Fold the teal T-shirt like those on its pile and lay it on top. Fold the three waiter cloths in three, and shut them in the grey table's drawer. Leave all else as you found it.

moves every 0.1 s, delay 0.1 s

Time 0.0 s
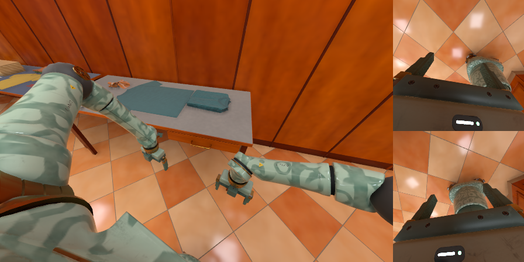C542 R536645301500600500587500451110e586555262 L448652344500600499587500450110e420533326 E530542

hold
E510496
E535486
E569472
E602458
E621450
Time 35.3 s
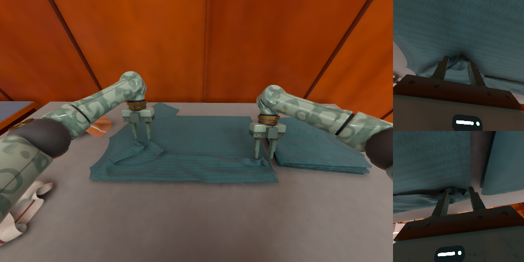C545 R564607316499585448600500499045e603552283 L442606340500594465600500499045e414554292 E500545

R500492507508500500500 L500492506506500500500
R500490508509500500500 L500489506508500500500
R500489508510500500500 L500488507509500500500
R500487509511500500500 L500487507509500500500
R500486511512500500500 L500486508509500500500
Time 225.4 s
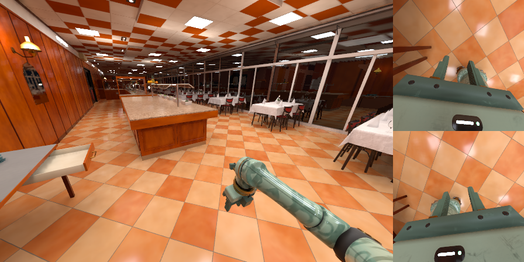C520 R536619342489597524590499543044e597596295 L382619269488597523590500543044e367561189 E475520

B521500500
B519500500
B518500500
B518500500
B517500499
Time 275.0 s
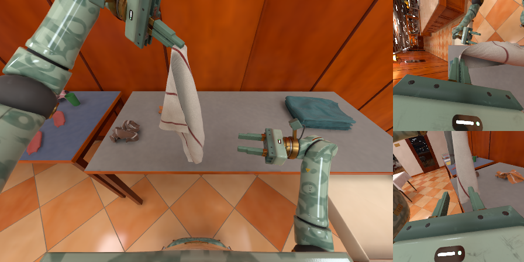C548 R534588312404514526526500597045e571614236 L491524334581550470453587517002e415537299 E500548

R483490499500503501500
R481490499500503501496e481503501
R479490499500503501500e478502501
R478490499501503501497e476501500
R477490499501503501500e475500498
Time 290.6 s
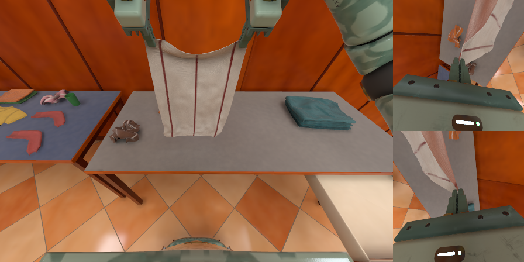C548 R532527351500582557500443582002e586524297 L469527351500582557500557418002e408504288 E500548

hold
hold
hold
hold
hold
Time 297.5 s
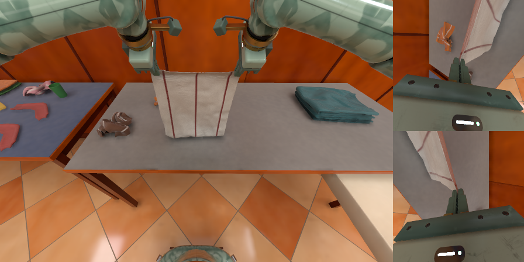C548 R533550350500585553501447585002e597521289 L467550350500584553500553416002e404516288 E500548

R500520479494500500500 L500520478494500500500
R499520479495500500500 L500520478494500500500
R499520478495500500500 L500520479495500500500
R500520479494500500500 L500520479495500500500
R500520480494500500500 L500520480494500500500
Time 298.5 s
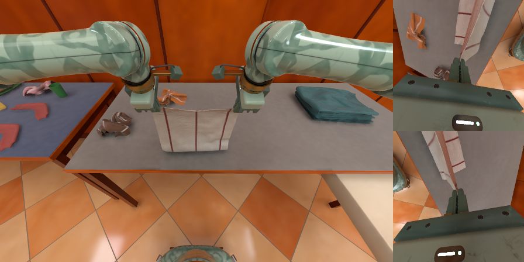C548 R533571329500593537501463593002e602526287 L467571329500593537500537407002e398521287 E500548

R499516483496500500500 L500516484496500500500
R500515484496500500500 L500515484496500500500
R500514486496500500500 L500514485496500500500
R500513487496500500500 L500513487496500500500
R500512488496500500500 L500512488496500500500
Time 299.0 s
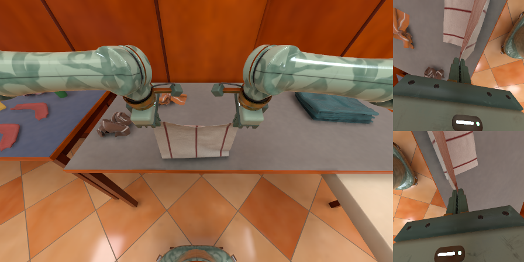C548 R533579321500595530501470595002e603529286 L467579321500595531500531405002e397524287 E500548

R500510488497500500500 L500511489497500500500
R500509489497500500500 L500510489497500500500
R500508491 L500508491
R500505495498500500500 L500504495498500500500
hold
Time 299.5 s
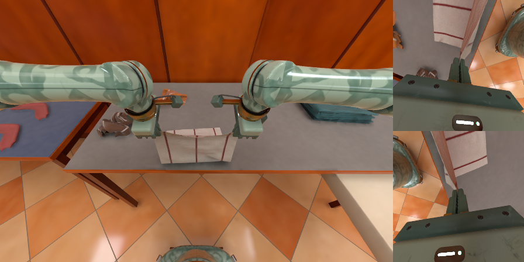C548 R533584316500597526501474597002e604531286 L467584316500597526500526403002e397526287 E500548

hold
hold
hold
hold
L500500499
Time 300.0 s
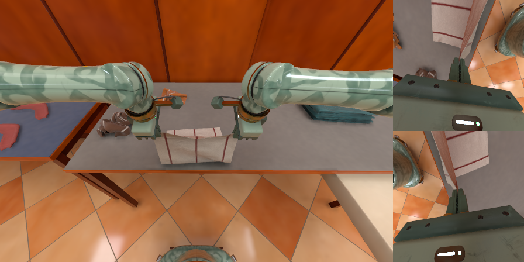C548 R533584316500597525501475597002e604531286 L467584316500597525500525403002e397526287 E500548

hold
hold
hold
hold
R500494503501500500500 L500494503501500500500
R500489507502500500500 L500489507502500500500
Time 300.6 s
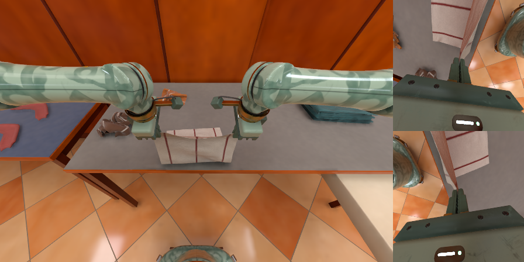C548 R533584316500597525501475597002e604531286 L467584316500597526500526403002e397526287 E500548

R500485510503500500500 L500486510503500500500
R500485511503500500500 L500484511504500501500
R500483513504500500500 L500482513504500501500
R500481514504500500500 L500481514504500500500
R500479516505500500500 L500480516504500500500
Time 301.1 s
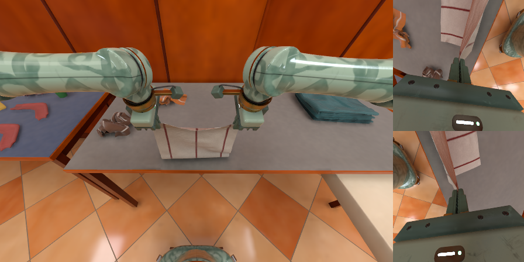C548 R533576322500595531501469595002e603527286 L467576322500595531500531405002e398522287 E500548

R500478517505500500500 L500478517505500500500
R501477518505500500500 L500477518505500500500
R501476519505500500500 L500476519506500500500
R500475521506500500500 L500475521506500500500
R500475522506500500500 L500474522506500500500
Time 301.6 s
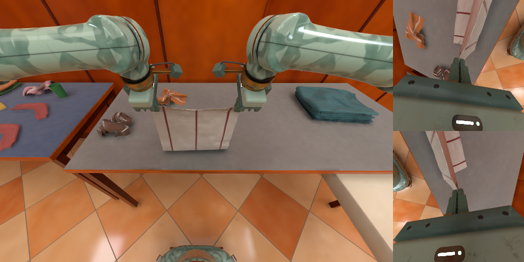C548 R533565332500592539501461592002e601522287 L467565332500592540500540408002e400518287 E500548

R500474523506500500500 L500474522506500500500
R500473524507500500500 L500474523506500500500
R500473524507500500500 L499473524507500500500
R501473525507501500500 L499472525507500500500
R501472525507500500500 L500472526507499500500
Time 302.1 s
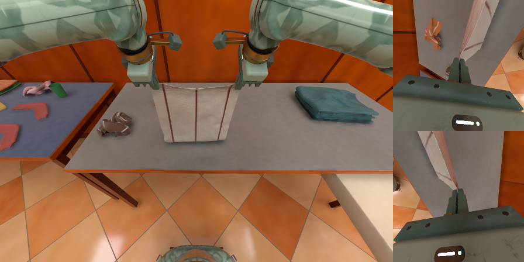C548 R533551344500588548501452588002e597518288 L467552345500587549500549413002e403514288 E500548

R501473526507500500500 L500472526507499500500
R500473526508500500500 L500473525508500500500
R500473526509500500500 L500473525509500500500
R500471525510500499500 L499471525509500500500
R501470525510501499500 L500470525510500500500
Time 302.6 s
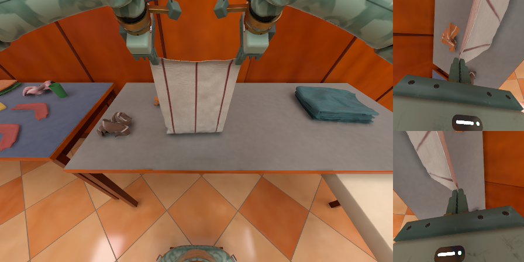C548 R533538358500581559501441581002e592516290 L467538358500580559500559420002e409512289 E500548

R501472525510501500500 L500471525510500500500
R501475525510500500500 L499475525510500500500
R501480525510500500500 L500480525510500500500
R501485525509500500500 L500485525510500501500
R500490525509500500500 L500490524509500501500
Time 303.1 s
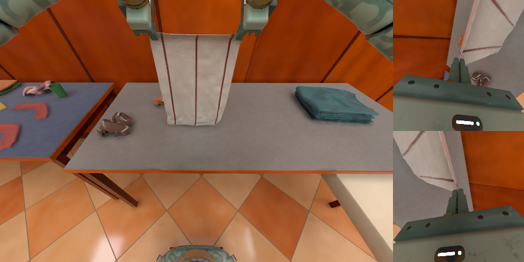C548 R534525371500570571501429570002e586515292 L467525372500570571500571430002e414512291 E500548

R501494525509500500500 L499494524509500500500
R501497524509500500500 L499497524508500500500
R501498523508500500500 L499498524508500500500
R501498522507501500500 L500498522507500500500
R500498520507501500500 L500498520507500500500
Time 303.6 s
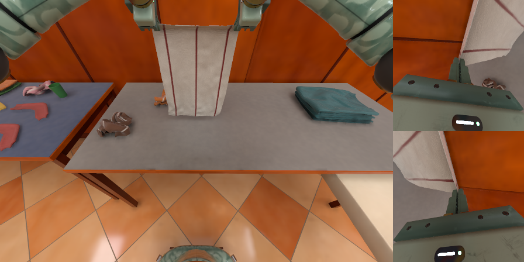C548 R534523384500560580501420560002e582518294 L467523385500560580500580440002e419515294 E500548

R500499518506500500500 L499499518506499500500
R501499515505500500500 L499500515505500500500
R501499509 L500500509503500500500
R501500503 L499499503502500500500
R501500500501500500500
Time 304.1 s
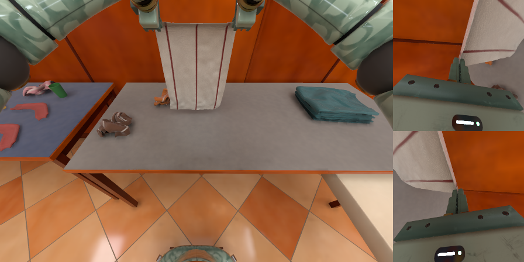C548 R534522392500554584501416554002e579520295 L468523392500554584500584446002e421517295 E500548

R501500499
hold
L500500499
R501503498 L500503498
R501507498499501499500 L500507498499500500500
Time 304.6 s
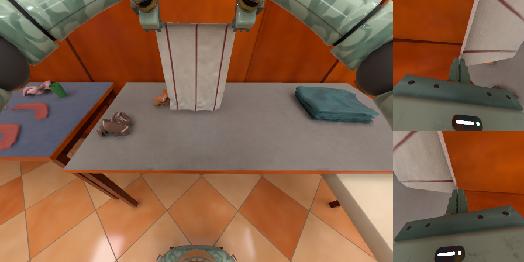C548 R534523392500553585501415553002e579520296 L468523392500553585500585447002e421517295 E500548

R500510497498500499500 L499510497498500500500e496501499
R499510496498500500500 L499510497497499500500e498501499
R500509494497500500500 L499510494497499500500e497500499
R501509493497500500500 L500509492497500500500
R500508490496500500500 L499508490496500500500
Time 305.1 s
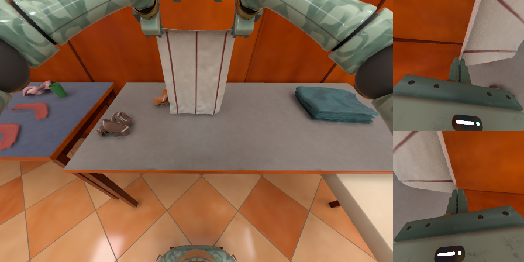C548 R534528390500557582500418557002e581522295 L467528391500557582500582443002e419518295 E500548

R500509487496501500500 L499509487495500500500
R501508484495501500500 L500508485495500500500
R501508483495500500500 L500508483495500500500
R500508482494500500500 L500509482495500501500
R500510483494500500500 L499510483494500501500
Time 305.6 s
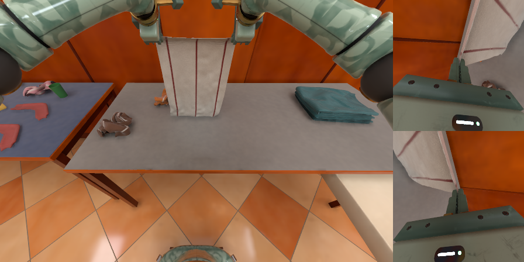C548 R534533382500564577501423564002e584523295 L467533383500564577500577436002e416518294 E500548

R500511483494500500500 L499512484494499500500
R500513483493500500500 L500513483493500500500
R500513483493500500500 L500514483493500500500
R500514483493500500500 L500514483493500500500
R500514482493500499500 L500514482493500500500
